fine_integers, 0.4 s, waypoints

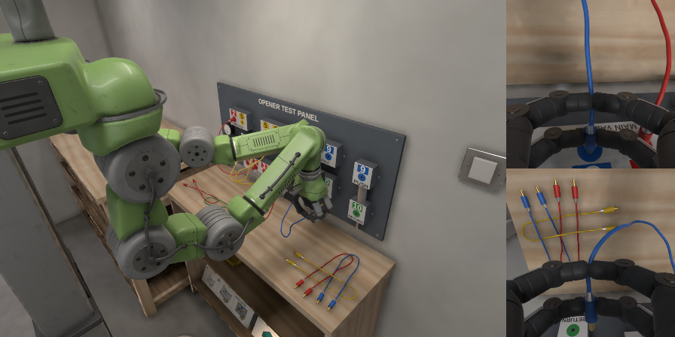R 513 -227 217, 12 0 -99, 4 100 0, 0, tips 19 -7 130, 18 6 130, -18 10 129, -18 -12 130. L 647 -87 176, 25 12 -96, -2 99 12, 0, tips 19 6 129, 18 -4 130, -18 -11 130, -18 12 130. Base. Camera -50 -666 805, 54 67 -51, 76 -65 -6
51279,-22716,21737,538,30230,13,0,1882,-741,12986,1842,551,13013,-1842,1043,12884,-1842,-1215,12952,64735,-8725,17613,-129,28789,1812,0,1894,607,12892,1842,-370,12970,-1842,-1086,12953,-1842,1158,12955,0,0,0

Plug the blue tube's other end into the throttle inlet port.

51298,-22705,21736,535,30234,0,0,1872,157,12364,1842,-1019,11989,-1842,-294,12115,-1842,215,12138,65703,-8628,17898,-28,28699,1785,0,1871,-1518,11128,1842,2840,9789,-1842,2214,10053,-1842,-2131,10067,-10,-4,1
